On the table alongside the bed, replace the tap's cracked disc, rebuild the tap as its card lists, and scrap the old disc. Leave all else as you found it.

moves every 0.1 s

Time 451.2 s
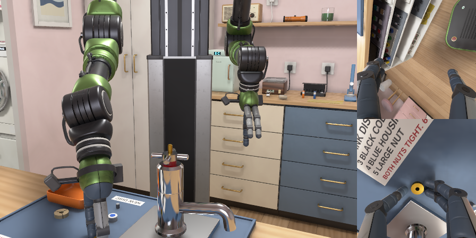C512 R465586394500600500466500594032t500475645i512525646m488524646e452496490 L555571502498590456503544590126t500575645i512426647m488426647e559503597

Rt500504500
Rt500504500i500495500m500496500
Rt500504500m500496500
Rt500504500i500495500m500496500
Rt500504500i500495500m500496500
Rt500499500m500496500
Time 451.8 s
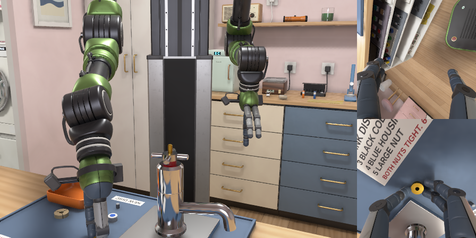C512 R465586394500600500466500594023t500481645i512524647m488518647e452496490 L555571503498590456503544590126t500575645i512426647m488426647e559503597

Rt500500501i500498499m500499500
Rt500504499i500495499m500497499
Rt500509497i500493498m500495498
Rt500511496i500492498m500492497
hold
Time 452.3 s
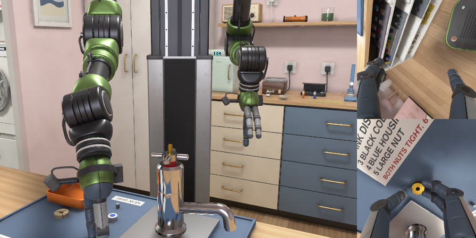C512 R465586394500600500466500594018t500483645i512519646m488518646e452496490 L555571502498590456503544590126t500575645i512426647m488426647e559503597

Ri500494498m500490497
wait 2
R499497502t500509497 L500497501
R499491501e500491500 L500491501e500491499
R500482501e500481499 L500482501e500483499
R500474500e501472498 L500475501e500475499
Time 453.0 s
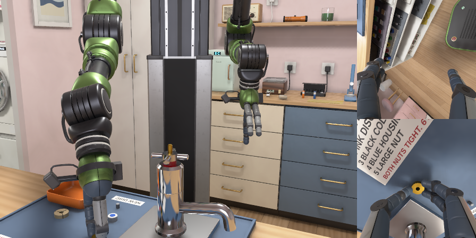C512 R465584394500600500466500594017t500484645i512518646m488517646e452495490 L555569502498590456503544590126t500575645i512426647m488426647e559501597

R500474501e501472498 L500476501e500474499
R500480502e500479498 L500482501e500481499
hold
hold
hold
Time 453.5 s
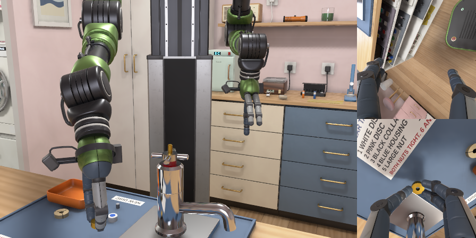C512 R465577394500600500466500594017t500484645i512518646m488517646e452487490 L555562502498590456503544590126t500575645i512426647m488426647e559494597

hold
R503491502500493500500
R506483503500486500500
R511470504500475500500
R514461504500466500500
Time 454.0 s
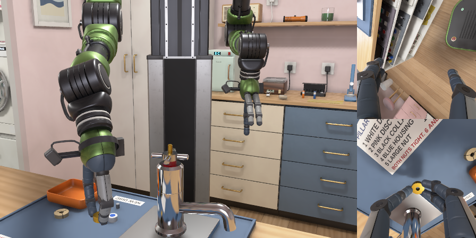C512 R466574394500600500458500591017t500484645i512518646m488517646e451489492 L555562502498590456503544590126t500575645i512426647m488426647e559494597

R517454505500459500500
R519451506500455500500 L500499501
R520450506500453500500
R521449506500453499500
R523453506500453499500
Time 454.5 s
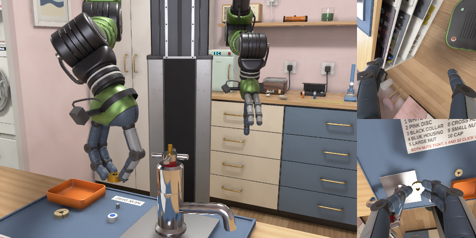C512 R474554396499600499411500545017t500484645i512518646m488517646e452488490 L555562502498590456503544590126t500575645i512426647m488426647e559494597

R526457507500453500500
R531466509501453500500
R535473510501453500500
R539481510501455500500
R539488511501459500500
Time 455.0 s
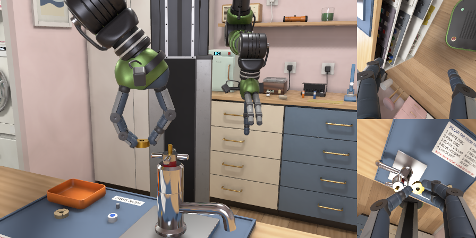C512 R487540399500600499402500480017t500484645i512518646m488517646e457479482 L555562502498590456503544590126t500575645i512426647m488426647e559494597

R534494510501466500500
R526497508500475500500
R515498505500485500500
R507499503
hold
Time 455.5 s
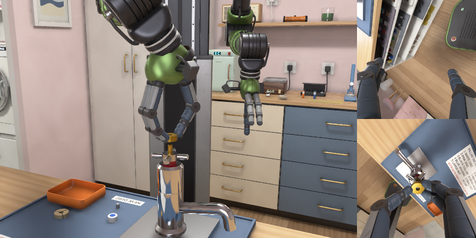C512 R498539402500600500415499447017t500484645i512518646m488517646e463471476 L555562502498590456503544590126t500575645i512426647m488426647e559494597

hold
hold
R499502502
R500505503
R500507503
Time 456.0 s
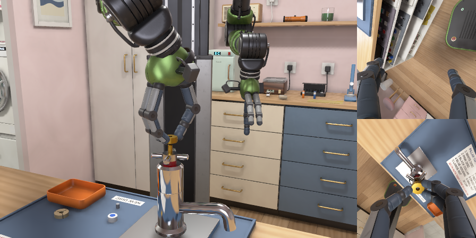C512 R498540402500600500415500447017t500484645i512518646m488517646e463471476 L555562502498590456503544590126t500575645i512426647m488426647e559494597

R500507503
hold
hold
hold
R499505501m500489496
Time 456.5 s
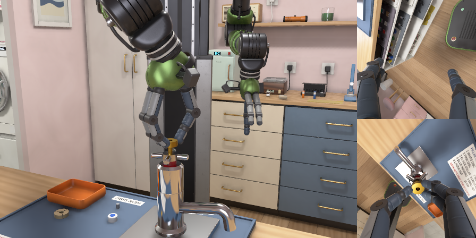C512 R498542402500600500415500447017t500484645i512518646m488517646e464471476 L555562502498590456503544590126t500575645i512426647m488426647e559494597

R500509501500504500500t500510496i500494498m500488496
R500509500500523500500i500493498
R500504500500545500500
R500501500499562499500
R500500500499569499500
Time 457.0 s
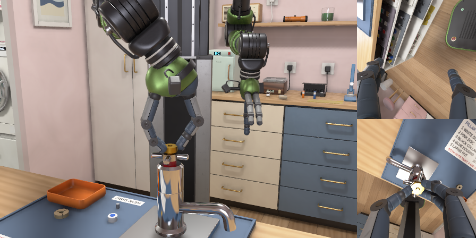C512 R498544402499600500400499494017t500483645i512518646m488517646e462479483 L555562503498590456503544590126t500575645i512426647m488426647e559494597

R500500500499571499500
R500500499500572499500
R500500500499572499500
R500499499499568499500
R500499500498549500500
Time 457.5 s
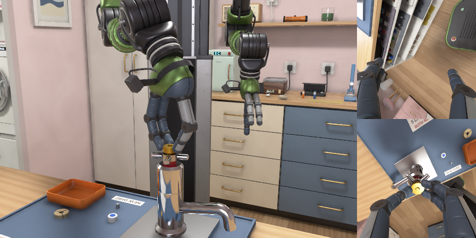C512 R498544401500600501441499581017t500483645i512518646m488517646e462491497 L555562502498590456503544590126t500575645i512426647m488426647e559494597

R500499500498527500500
hold
hold
hold
hold
R500500500500499500500t500505498i500497499m500494498
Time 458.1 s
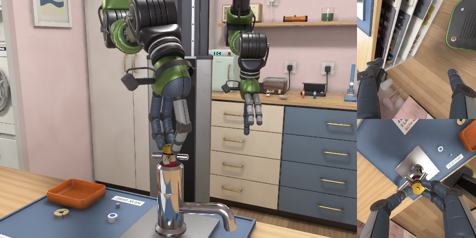C512 R498544401500600500454500589017t500483644i512518646m488517646e463493499 L555562502498590456503544590126t500575645i512426647m488426647e559494597

R499500501500497500500t500499500i500499500m500499500
Rt500498500i500501500m500501500
R499500501502494501500t500497500i500502500m500502500
R501501499509486507500t500497500i500503500m500503500
R502501499516474512500t500498500
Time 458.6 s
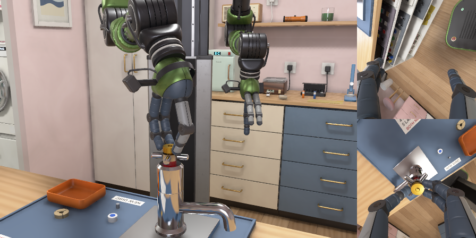C512 R498545401496600505445494583023t500480645i512521646m488520647e463491497 L555562502498590456503544590126t500575645i512426647m488426647e559494597

R503500500515456513500t500498500i500501500m500502500
R502499502509440509500t500498500m500502500
R501499504503429504500t500498501
R500498504500425500500t500498501i500501501
R500498504499423499500
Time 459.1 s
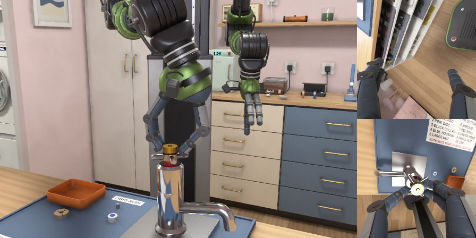C512 R498545402479598502403479510028t500477645i512522646m488522647e467480485 L555562502498590456503544590126t500575645i512426647m488426647e559494597

R499498504500423499500
R499499503500423499500
R499499503501423500500
R498499503500423500500
R498499503500423500500
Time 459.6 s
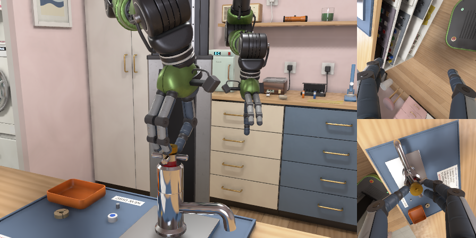C512 R498545402487598483439479424029t500477646i512523647m488522647e469473480 L555562502498590456503544590126t500575645i512426647m488426647e559494597

R497499503501424500500
R497498502501424500500
R497498502501424500500
R497499501501423500500
R497499501500423501500
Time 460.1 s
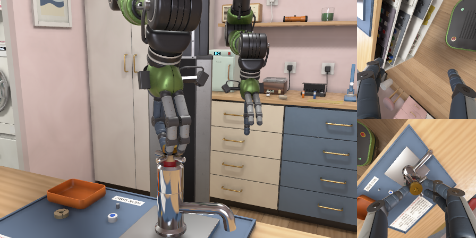C512 R497545402511598482550479416029t500477646i512523647m488522647e471469477 L555562502498590456503544590126t500575645i512426647m488426647e559494597

R497499500500423501500
R498499500500423501500
R498499499500423501500
R499499499500423501500
R499500499500423501500
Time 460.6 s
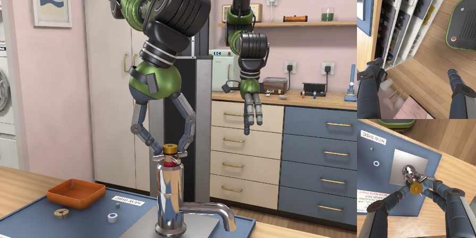C512 R497545401521598501598479506029t500477646i512523647m488522647e472474481 L555562502498590456503544590126t500575645i512426647m488426647e559494597

R500499499499423500500
R500500500499423500500
R500499500499423500500
R501499500499424500500
R501499500499424500500
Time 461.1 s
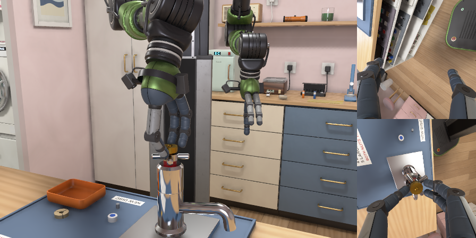C512 R498545401509598520538479590029t500477646i512523647m488522647e470481487 L555562502498590456503544590126t500575645i512426647m488426647e559494597

R501499499499428500500
R500499499498448500500
R500499499498471500500
hold
hold
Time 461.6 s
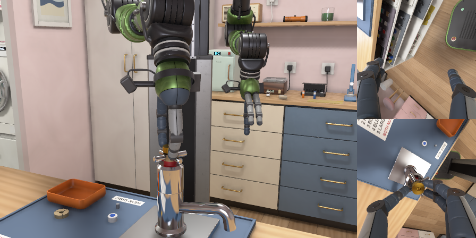C512 R498545401497598519483480597029t500477646i512523647m488522647e468483489 L555562502498590456503544590126t500575645i512426647m488426647e559494597

hold
hold
hold
R499499502500502500500t500505500i500495500m500496500
R499499502500503500500i500494500m500495500
R499499502500503500500t500505500i500494500m500495500
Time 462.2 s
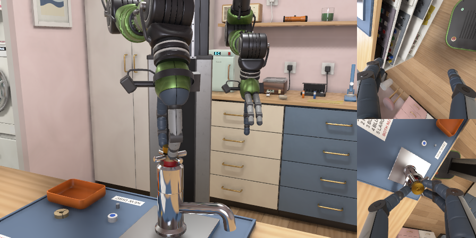C512 R498545401497598519485480597023t500480646i512520647m488520647e468483489 L555562502498590456503544590126t500575645i512426647m488426647e559494597

R499499501500503500500t500505500i500499500m500495500
R499499501500503500500t500501500i500498499m500499500
R499500501500508500500t500506498i500494498m500496499
R498500501501526500500t500510495i500489496m500492496
R498500502501548500500t500510496i500490497m500492497
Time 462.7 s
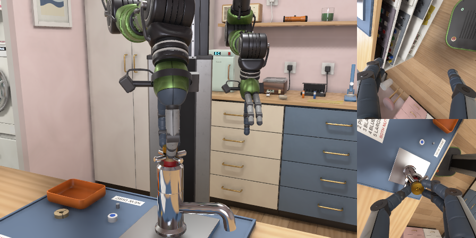C512 R497545401498598520491480598019t500482646i512518647m488518647e468483489 L555562502498590456503544590126t500575645i512426647m488426647e559494597

R497499502500564500500t500510496m500492497
R497499502500571500500m500493498
R497499503499573500500t500511496i500491497m500492497
R498499503500574501500t500513495i500490496m500491497
R498499504500574501500t500514495i500489496m500490497
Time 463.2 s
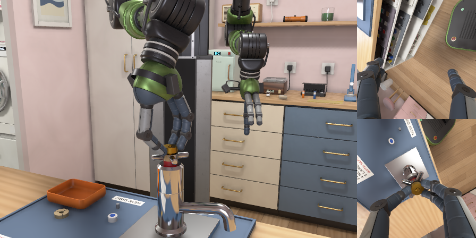C512 R497545401517598512578479559017t500483645i512517646m488517646e471480486 L555562502498590456503544590126t500575645i512426647m488426647e559494597

R499499504501574501500
R499499504500574500500
R500499504501574500500
R501498504501574500500
R501498504501573500500
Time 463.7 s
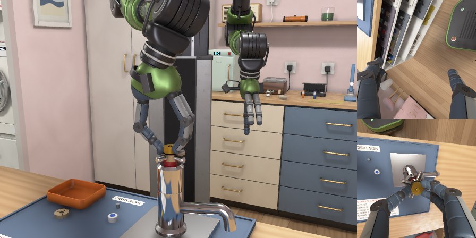C512 R497545402519598491590479461017t500483645i512517646m488516646e472473480 L555562502498590456503544590126t500575645i512426647m488426647e559494597

R502499503501573500500
R502499503501573499500
R503499502501574499500
R503499502500574499500
R503499501500574499500
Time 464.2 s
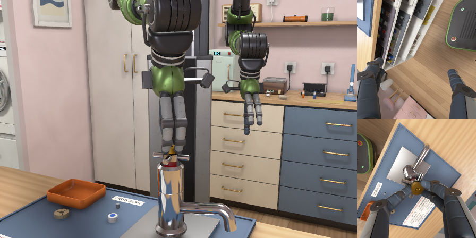C512 R497545402501598479511479403017t500483645i512517646m488516646e471469477 L555562502498590456503544590126t500575645i512426647m488426647e559494597

R503499500500574498500
R502499500500574498500
R502499499500574498500
R502499498500574499500
R501499498499574499500
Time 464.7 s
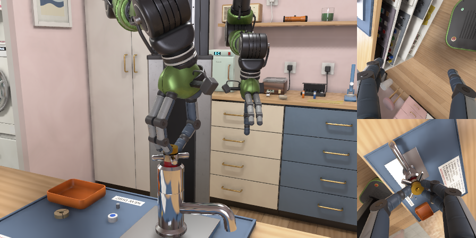C512 R498545402484598486428479434017t500483645i512517646m488516646e468474480 L555562502498590456503544590126t500575645i512426647m488426647e559494597

R500499498499574499500
R500499498499574499500
R499499498499574499500
R498499498498574499500
R498499498498574499500
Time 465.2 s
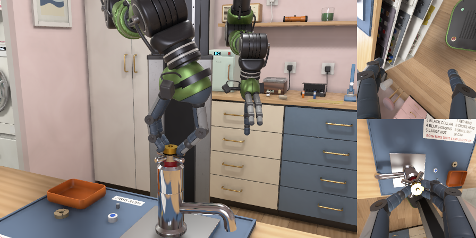C512 R498545402480598508407478530017t500483645i512517646m488516646e467481486 L555562502498590456503544590126t500575645i512426647m488426647e559494597

R497499499498570499500
R498499499498551499500
R498499500499528500500
hold
Rt500509497i500493498m500493497
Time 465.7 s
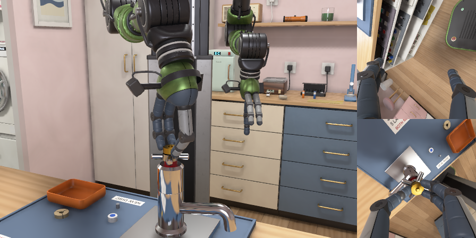C512 R498545401491598518454480587017t500483645i512517646m488516646e467483488 L555562502498590456503544590126t500575645i512426647m488426647e559494597

Rt500510497i500492498m500492497
Rm500493497
Rt500505499i500496499m500496499
R499499501500498500500t500500499i500500499m500499500
R500499502500485500500t500499500i500501500m500501500
R500499502500463500500t500497500i500502500m500503500
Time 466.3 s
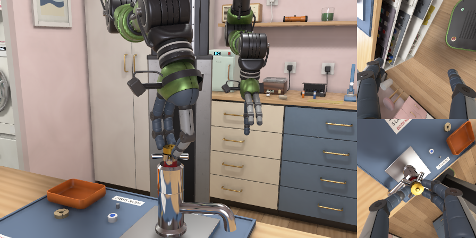C512 R498545401490598518451480585020t500481645i512518647m488518647e467483488 L555562502498590456503544590126t500575645i512426647m488426647e559494597

R501499503500443500500t500497500i500504500m500504500
R501499503500431500500
R501499504500427499500t500498500
R501499503500426499500t500499500
R500499504500426499500m500501500
